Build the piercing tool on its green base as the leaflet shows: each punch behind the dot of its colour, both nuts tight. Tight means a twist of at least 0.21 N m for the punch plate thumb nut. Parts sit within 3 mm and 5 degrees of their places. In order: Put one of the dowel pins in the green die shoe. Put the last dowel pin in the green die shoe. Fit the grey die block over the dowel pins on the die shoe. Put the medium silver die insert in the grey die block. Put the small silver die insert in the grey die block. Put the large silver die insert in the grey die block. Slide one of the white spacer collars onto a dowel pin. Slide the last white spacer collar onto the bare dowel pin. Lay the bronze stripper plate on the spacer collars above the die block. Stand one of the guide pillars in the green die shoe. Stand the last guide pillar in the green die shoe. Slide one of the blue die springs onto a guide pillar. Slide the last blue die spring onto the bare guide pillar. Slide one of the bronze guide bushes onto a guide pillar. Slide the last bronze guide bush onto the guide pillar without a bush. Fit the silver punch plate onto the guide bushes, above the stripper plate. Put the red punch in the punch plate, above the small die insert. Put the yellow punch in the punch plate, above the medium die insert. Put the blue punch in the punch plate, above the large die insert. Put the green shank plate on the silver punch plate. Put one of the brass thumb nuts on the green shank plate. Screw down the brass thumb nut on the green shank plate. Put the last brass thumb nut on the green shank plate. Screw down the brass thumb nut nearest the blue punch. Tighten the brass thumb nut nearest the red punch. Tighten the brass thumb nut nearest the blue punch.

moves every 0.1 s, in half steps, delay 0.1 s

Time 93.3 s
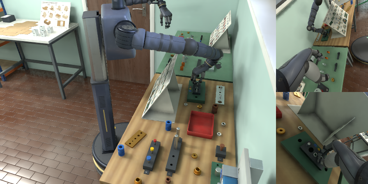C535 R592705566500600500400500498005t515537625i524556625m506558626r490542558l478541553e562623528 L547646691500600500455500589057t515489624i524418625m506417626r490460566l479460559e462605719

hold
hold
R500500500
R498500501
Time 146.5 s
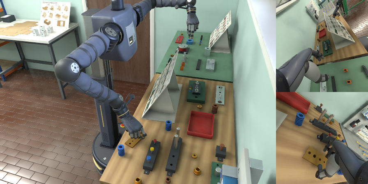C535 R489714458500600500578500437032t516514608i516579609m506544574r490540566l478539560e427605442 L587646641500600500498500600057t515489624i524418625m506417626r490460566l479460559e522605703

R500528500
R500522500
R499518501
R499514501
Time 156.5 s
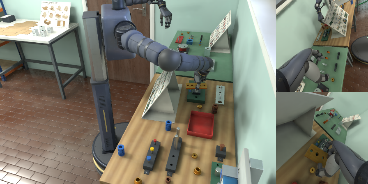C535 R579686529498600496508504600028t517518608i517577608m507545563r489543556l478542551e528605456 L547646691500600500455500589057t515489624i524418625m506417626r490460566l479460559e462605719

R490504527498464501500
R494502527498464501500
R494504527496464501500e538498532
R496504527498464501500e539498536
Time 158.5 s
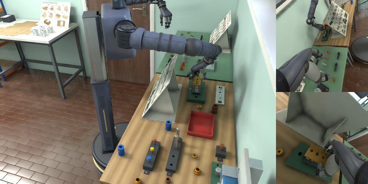C535 R589696559509599491404511527028t517518608i517577608m507545563r489543556l478542551e562613506 L547646691500600500455500589057t515489624i524418625m506417626r490460566l479460559e461604719

R504536505
R500520500
hold
hold
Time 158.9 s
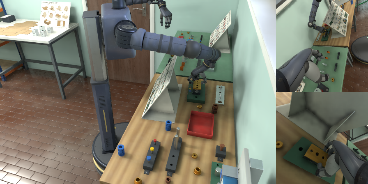C535 R590703560510599491403512523028t517518608i517577608m507545563r489543556l478542551e562619512 L547646691500600500455500589057t515489624i524418625m506417626r490460566l479460559e461604719

hold
hold
R499498498498498501500
R499500498496498501500
R498504501
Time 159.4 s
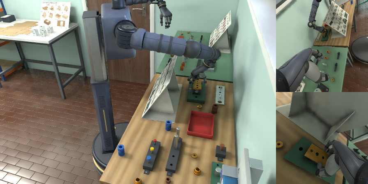C535 R590703560510599491403512523028t517518608i517577608m507545563r489543556l478542551e562619512 L547646691500600500455500589057t515489624i524418625m506417626r490460566l479460559e461604719

R498504501
R500504500
R500504500
R498506501
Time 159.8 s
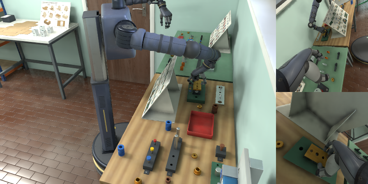C535 R590705560510599489403512522028t517518608i517577608m507545563r489543556l478542551e562620513 L547646691500600500455500589057t515489624i524418625m506417626r490460566l479460559e461604719

R498504501
R500502500
hold
hold
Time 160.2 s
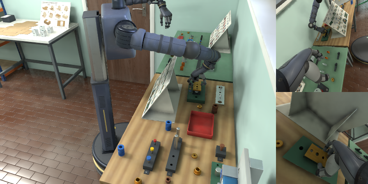C535 R590706560510599489403512522028t517518608i517577608m507545563r489543556l478542551e562621514 L547646691500600500455500589057t515489624i524418625m506417626r490460566l479460559e461604719

hold
R500502500
R500508500t499513494i501487496
Rt500504498i501495499
R500500500t500499500i500501500
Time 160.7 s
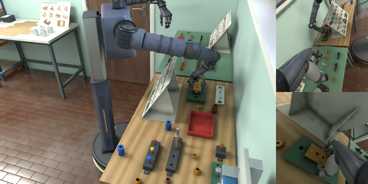C535 R590707560510599489403512522027t517518608i517577608m507545563r489543556l478542551e562622514 L547646691500600500455500589057t515489624i524418625m506417626r490460566l479460559e461604719

Rt499497501i500502500
Rt499496503i499503502
Rt499496504i499503504
Rm500500501r500500501l500500501
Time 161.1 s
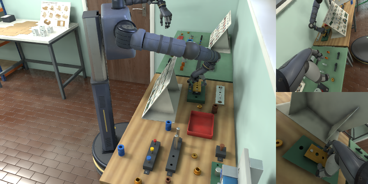C535 R590707560510599490403512522031t516516609i517579609m507545563r489543556l478542551e562622514 L547646691500600500455500589057t515489624i524418625m506417626r490460566l479460559e461604719

Rt500499500i500501501m500499505r500498503l500498504
Ri500500499m500498507r501497504l500499503
Ri499499499m500499507r501497504l501498505
Rm500500506r500499505l500500503
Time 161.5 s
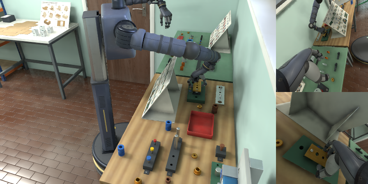C535 R590707560510599489403512522034t516513611i516581612m507543567r490541559l478541554e562622514 L547646691500600500455500589057t515489624i524418625m506417626r490460566l479460559e461604719

Rr500500505l500500503
R500496500m500500503l500500502
R500492500e502488499
Rr500500501
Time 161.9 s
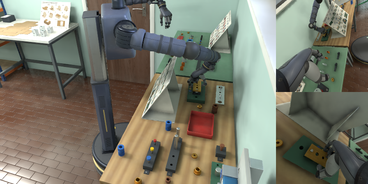C535 R590707560510599489403512522034t516513611i515581611m506543573r490540565l478540557e562622514 L547646691500600500455500589057t515489624i524418625m506417626r490460566l479460559e461604719

Rl501500501
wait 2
Rt500499501i500501502m500500501
Rt501495506i501507508m499501511
Rt502488512i502516513m498510532
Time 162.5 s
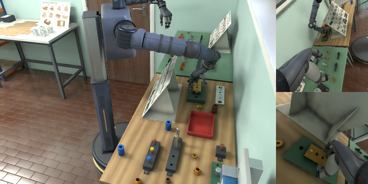C535 R590706560510599490403512522034t516513611i515581612m506543575r490540566l479540559e562621514 L547646691500600500455500589057t515489624i524418625m506417626r490460566l479460559e461604719

Rt498480511i506521510m499538546l500499501
Rt497482506i506513505m501560537
Rt499487501i506505501m499553520
Ri504503500m502547510
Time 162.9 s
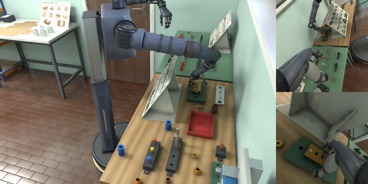C535 R591704561510599490403512522074t515494624i520603625m505562615r490540566l479539559e562620514 L547646691500600500455500589057t515489624i524418625m506417626r490460566l479460559e461604719

R496524495m502539504
Rm502524499
Rm500502500
R497484499m500496501
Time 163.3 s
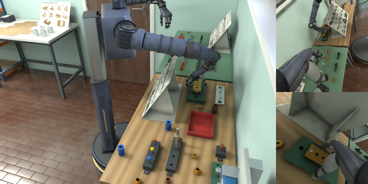C535 R590707560509599490403511522096t516488623i524604625m507611624r490540566l479539560e562621514 L548646691500600500455500589057t515489624i524418625m506417626r490460566l479460559e461604719

R494464494
R489452472500502500500t499508501i500492500m500489500
R478454440501506504500t499512501i500488500m500487500
R466464416503512503500t500512501i500488500m500487500e479464404
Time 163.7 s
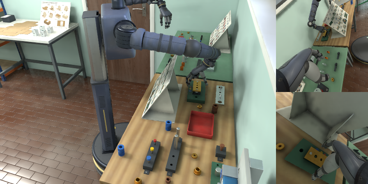C535 R589700558510599489403512523096t515489623i524603625m507605625r490540566l479539560e562617509 L547646691500600500455500589057t515489624i524418625m506417626r490460566l479460559e461604719

R460474404503516503500t500511500i500489500m500487500
R457478400504520505500t500511500i500487500m500487500
R457482402504526505500t500512500i500488500m500488500
R461484406503532503500t500512500i500488500m500488500e436484401
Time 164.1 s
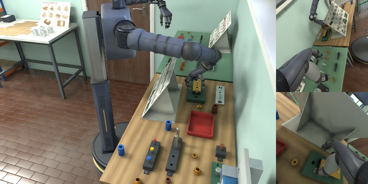C535 R581693538506599491406509534066t515505624i524585625m507588625r490540566l479539560e555610486 L547646691500600500455500589057t515489624i524418625m506417626r490460566l479460559e461604719

R462484411503536503500t500511500i500488500m500488500e436482414
R466484421503536503500t500510500i500495500m500489500
R468488428503536503500t500508500i500495500m500495500
R472488433503536503500t500503500m500497500
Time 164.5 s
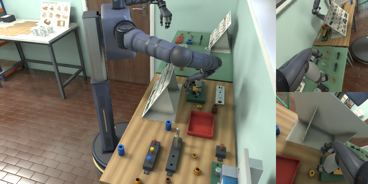C535 R572690518502600493418506557038t515519624i524571625m507573625r490540566l479539560e540607466 L547646691500600500455500589057t515489624i524418625m506417626r490460566l479460559e461605719

R473490437503536501500t500503500
R476490440503536501500t500504499i500497499m500496499l500500499
R478490444503538501500t500502500i500500499m500499500l501500500
R477490449503538501500i500501500
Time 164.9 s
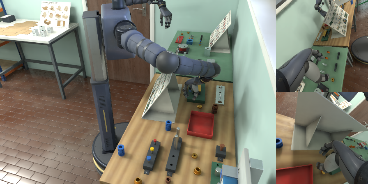C535 R566687504500600495437504578030t515524624i524569625m507569625r490540566l479539560e524607454 L547646691500600500455500589057t515489624i524418625m506417626r490460566l479460559e461604719

R479490450503536501500
R480490452502536499500
R479492454502536499500
R481492456502536499500
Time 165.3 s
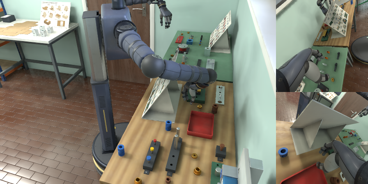C535 R561685493498600497462502592030t515525624i524570625m507569625r490540566l479539559e509607447 L547646691500600500455500589057t515489624i524418625m506417626r490460566l479460559e461604719

R481492456503536501500
R482494458502538499500
R482494459502538499500
R482492459502536499500
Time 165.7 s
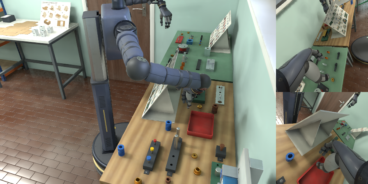C535 R557684484498600499489500599030t515525624i524570625m507569625r490540566l479539559e494607443 L547646691500600500455500589057t515489624i524418625m506417626r490460566l479460559e461604719

R483492461502536499500
R484492463500536500500e439506501
R484494465500536500500e439508501
R484494465501536497500e444506504
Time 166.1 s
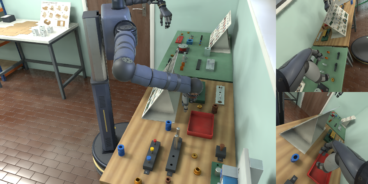C535 R553682475498600501517499598030t515525624i524570625m507569625r490540566l479539559e481607442 L547646691500600500455500589057t515489624i524418625m506417626r490460566l479460559e461604719

R484494465501536497500e445504505
R485494467502536499500
R485494467500538500500
R485494467499538498500
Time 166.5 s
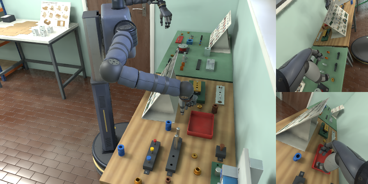C535 R550681468500600503544498590030t515525624i524570625m507569625r490540566l479539559e469608443 L547646691500600500455500589057t515489624i524418625m506417626r490460566l479460559e461604719

R486494469499536498500
R486494469501536497500
R488494468501536497500
R488494470500536500500
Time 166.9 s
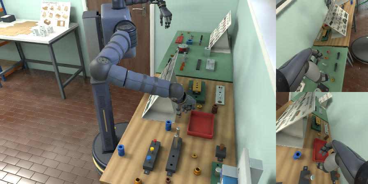C535 R547679462501600502565497576030t515525624i524570625m507569625r490540566l479539559e458607446 L547646691500600500455500589057t515489624i524418625m506417626r490460566l479460559e461604719

R486494471500536500500
R486496471499538498500
R486498471499538498500
R486508471499536498500
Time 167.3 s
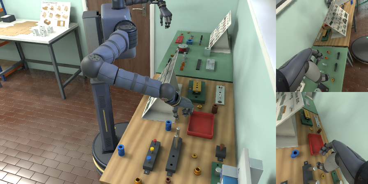C535 R544678454503600502585496552030t515525624i524570625m507569625r490540566l479539559e450605448 L547646691500600500455500589057t515489624i524418625m506417626r490460566l479460559e461604719

R487524473499532498500
R491536480499526498500e492504502 Le502500499
R496540489500514500500e501512497
R499532496e508510498
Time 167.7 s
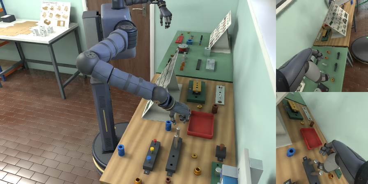C535 R542683448505600501595495530030t515525624i524570625m507569625r490540566l479539559e446603450 L547646691500600500455500589057t515489624i524418625m506417626r490460566l479460559e461604719

R500516500500500500500e505504496
Re500502500
hold
hold
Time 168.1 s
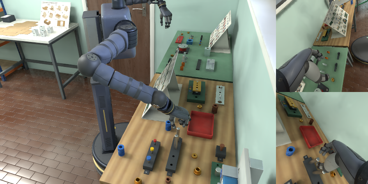C535 R542687448504600501596495528030t515525624i524570625m507569625r490540566l479539559e447604450 L547646691500600500455500589057t515489624i524418625m506417626r490460566l479460559e461604719

hold
hold
R498516501
R496532501
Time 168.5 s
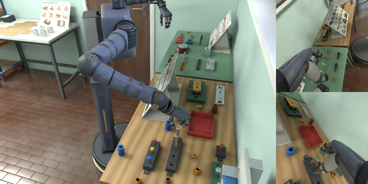C535 R542687448504600501596495528030t515525624i524570625m507569625r490540566l479539559e447604450 L547646691500600500455500589057t515489624i524418625m506417626r490460566l479460559e461604719

R498540501
R500544500
R500538500
R500526500
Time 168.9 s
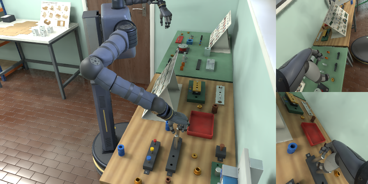C535 R541696448504600501596495528030t515525624i524570625m507569625r490540566l479539559e450608449 L547646691500600500455500589057t515489624i524418625m506417626r490460566l479460559e461604719

R500512500
hold
hold
Rt500505500i500496500m500496500
hold
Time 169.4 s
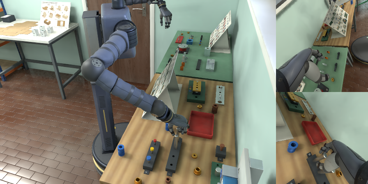C535 R541699448505600501596495528030t515525624i524570625m507569625r490540566l479539559e451609448 L547646691500600500455500589057t515489624i524418625m506417626r490460566l479460559e461604719

Rt500505500i500495500m500495500
Rt500505500i500495500m500495500
Rt500504500i500495500m500495500
Rt500505500i500495500m500495500
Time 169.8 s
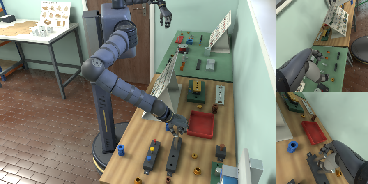C535 R541699448504600501596495528018t515530625i524564625m507563625r490540566l479539559e451609448 L547646691500600500455500589057t515489624i524418625m506417626r490460566l479460559e461604719

Rt500505500i500495500m500495500
Rt500505500i500495500m500495500
Rt500500499i500495500m500501500
Rt500506498i499498499m500498499
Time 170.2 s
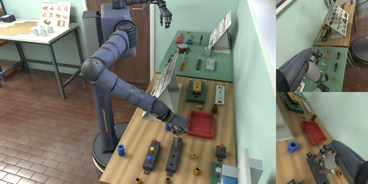C535 R541699448505600501596495528010t515534625i524559626m507559626r490540566l479539559e451609448 L547646691500600500455500589057t515489624i524418625m506417626r490460566l479460559e461604719

Rt501513496i499496498m499495497r500501498l500500498
Rt501515496m499493497r500500497l500500497
Rt501513496i499495498
R500500500t501511496i498494498r500500497l501500497
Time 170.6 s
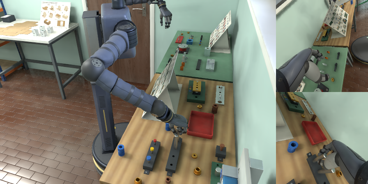C535 R541699448504600501596495528008t515536624i524559625m506559625r490540564l479539558e451609448 L547646691500600500455500589057t515489624i524418625m506417626r490460566l479460559e461604719

Rr500500497
Rl501501498
Rr500500497l500500498
R500496500
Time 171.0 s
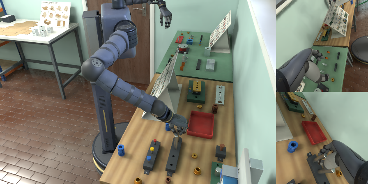C535 R541699448504600501596495528008t515536624i523559625m506558625r490540561l480539555e451609448 L547646691500600500455500589057t515489624i524418625m506417626r490460566l479460559e461604719

R500478500r500501497l500500498
R500458500
R500454500
R499458503t501512496i499493497r499501499l500501499
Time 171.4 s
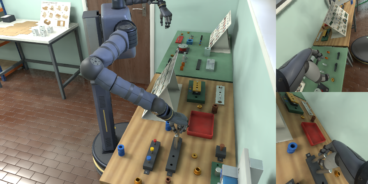C535 R541696448504600501596495528008t515536624i523559625m506558625r491540558l479539553e449607449 L547646691500600500455500589057t515489624i524418625m506417626r490460566l479460559e461604719

R500474500t501514496i499492497m500493497
Rt501515495m500492497r499501499
Rt501516494i498492497m500492496r500501499l500501499
hold
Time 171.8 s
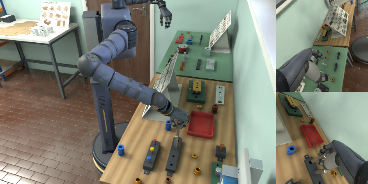C535 R541689448504600501596495528007t515536624i524558625m506558625r490541557l479541552e448605449 L547646691500600500455500589057t515489624i524418625m506417626r490460566l479460559e461604719

R501494502r500502499
R504478505500498500500
R511462513500496500500
R533466536500486500500
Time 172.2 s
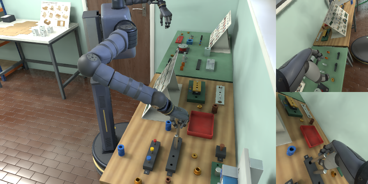C535 R542687448505600501596495528007t515536624i523558625m506558625r490543556l478541551e447604450 L547646691500600500455500589057t515489624i524418625m506417626r490460566l479460559e461604719

R557478559500476500500
R570490572500472500500
R573496575500470500500
R570498578500468500500
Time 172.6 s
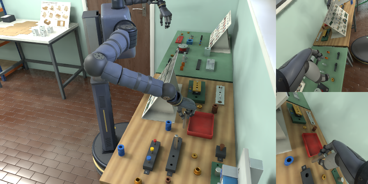C535 R552682459504600502590495543007t515536624i523558625m506558625r490543556l478541551e457603446 L547646691500600500455500589057t515489624i524418625m506417626r490460566l479460559e461604719

R567496581500468500500
R563498584502468499500
R560498588502468499500
R558498588499468498500
